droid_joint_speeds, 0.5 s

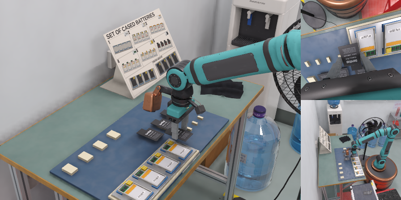R joints 5 -7 126 -1 61 -4, 535 -48 66, 0 -1 -100, 2 100 -1, 53. Camera 34 904 863, 47 -71 -53, -84 -55 0

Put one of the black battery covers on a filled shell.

[-0.17, -0.04, 0.09, 0.00, -0.04, 0.17, 0.54]
